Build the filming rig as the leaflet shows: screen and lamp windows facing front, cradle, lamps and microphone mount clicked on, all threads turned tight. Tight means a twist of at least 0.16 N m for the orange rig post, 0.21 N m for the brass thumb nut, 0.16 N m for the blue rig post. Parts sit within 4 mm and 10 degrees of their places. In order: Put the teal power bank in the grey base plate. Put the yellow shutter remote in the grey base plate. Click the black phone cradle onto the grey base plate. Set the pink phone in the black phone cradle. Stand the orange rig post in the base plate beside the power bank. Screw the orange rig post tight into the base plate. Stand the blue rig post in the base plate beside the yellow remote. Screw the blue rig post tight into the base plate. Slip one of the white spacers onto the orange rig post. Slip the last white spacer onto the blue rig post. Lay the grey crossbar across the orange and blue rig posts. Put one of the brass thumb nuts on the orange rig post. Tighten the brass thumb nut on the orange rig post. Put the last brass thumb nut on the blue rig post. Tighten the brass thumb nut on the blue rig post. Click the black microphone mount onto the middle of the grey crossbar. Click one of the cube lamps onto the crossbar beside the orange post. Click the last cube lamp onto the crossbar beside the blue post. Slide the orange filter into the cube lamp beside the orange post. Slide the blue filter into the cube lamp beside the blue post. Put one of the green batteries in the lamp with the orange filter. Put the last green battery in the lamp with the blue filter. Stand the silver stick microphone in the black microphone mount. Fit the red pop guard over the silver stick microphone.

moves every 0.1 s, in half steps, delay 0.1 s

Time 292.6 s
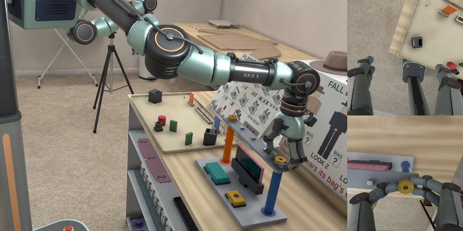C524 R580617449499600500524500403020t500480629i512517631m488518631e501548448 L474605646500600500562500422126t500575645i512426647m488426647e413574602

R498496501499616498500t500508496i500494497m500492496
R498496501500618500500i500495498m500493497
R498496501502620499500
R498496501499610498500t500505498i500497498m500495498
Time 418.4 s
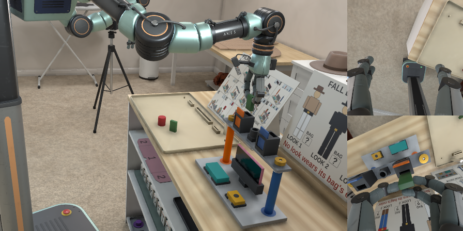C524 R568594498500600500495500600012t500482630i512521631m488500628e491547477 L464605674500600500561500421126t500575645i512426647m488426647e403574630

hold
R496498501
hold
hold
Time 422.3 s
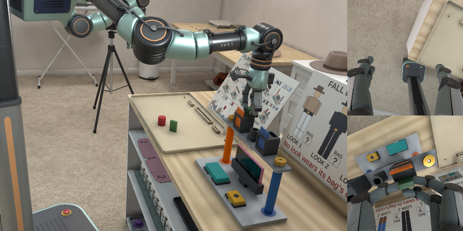C524 R568603497499600502496498600012t500482630i512521631m488500628e491550479 L464605674500600500561500421126t500575645i512426647m488426647e403574630

Rt500500499i500500501
R496498499t500499500i500502500m500502500
Rt500497500i500503500m500503500
Rt500496500i500504500m500505500
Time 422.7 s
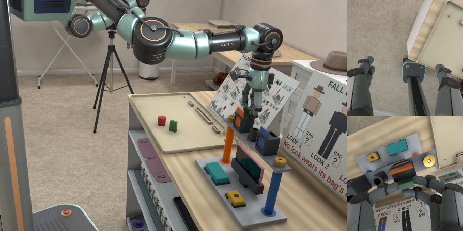C524 R568603497499600502496498600015t500481630i512523631m488502628e490550479 L464605674500600500561500421126t500575645i512426647m488426647e403574630

Rt500492500i500508500m500513502
Rt500492500i500509500m500522503
Rt500495500i500504499
Ri500499499m500513501
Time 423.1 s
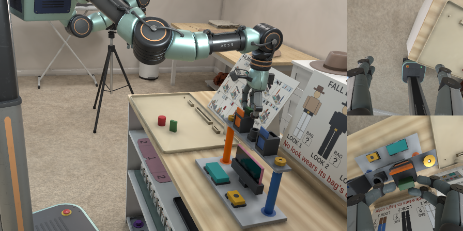C524 R568604497499600503496497600036t500473630i512531631m488520630e490550479 L464605674500600500561500421126t500575645i512426647m488426647e403574630

Ri500495499m500506500
Ri500496500m500503500
hold
hold
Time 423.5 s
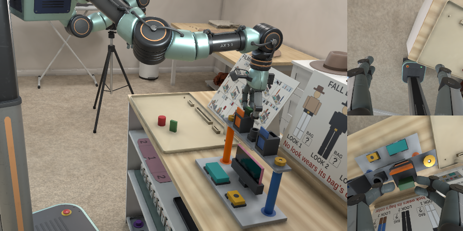C524 R568604497499600502496497600037t500472630i512527631m488526630e490550479 L464605674500600500561500421126t500575645i512426647m488426647e403574630

R496484501
R495470504
R490454509498498499500
R481446520498494499500
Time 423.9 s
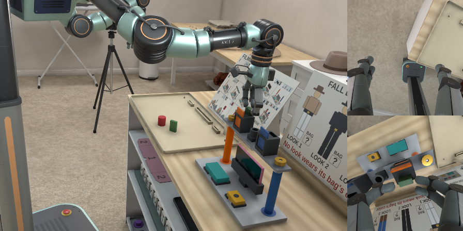C524 R567598498499600502495498600037t500472630i512526631m488526630e491548477 L464605674500600500561500421126t500575645i512426647m488426647e403574630

R468454536498490499500
R456472552498486499500
R443496570498480501500
R434518583500474500500t500501500
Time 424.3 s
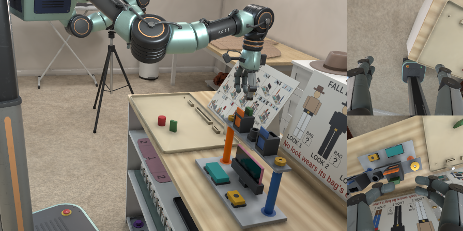C524 R558593511500600500482500598037t500472630i512526631m488526630e488549475 L464605674500600500561500421126t500575645i512426647m488426647e403574630

R429538588500474500500i500499500
R427550589500474500500
R427554589501474502500
R429554588501472502500
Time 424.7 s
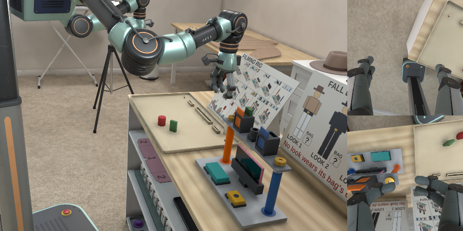C524 R544603528500600499465501594036t500473630i512526631m488526630e482562481 L464605674500600500561500421126t500575645i512426647m488426647e403574630

R433552587502474499500
R429554588502474499500
R429554588500474500500
R431554588500474500500
